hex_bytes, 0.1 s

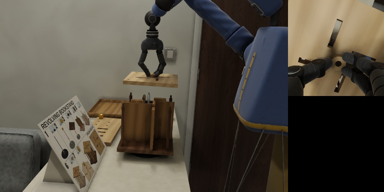R 48 206 1341, 4 100 3, 98 -4 18, 18, tips 0 -19 176, 15 21 177, -15 21 178. Base. Camera 581, 1 24 97, 100 -4 0

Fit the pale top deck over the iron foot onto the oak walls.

6BE7927C7800800800FAB800800800800800800800800800800800800
